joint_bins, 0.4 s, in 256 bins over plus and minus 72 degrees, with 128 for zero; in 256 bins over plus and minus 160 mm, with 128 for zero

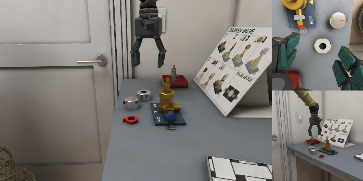R joints 155 1 -7 99 2 -56 124, 737 -298 155, 0 0 -100, -73 68 -1, 75. Torso joints 470. Base. Camera 428 -877 278, 39 86 -33, 91 -41 -1

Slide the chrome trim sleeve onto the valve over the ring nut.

121 137 142 135 109 141 88 171 128 128 128 128
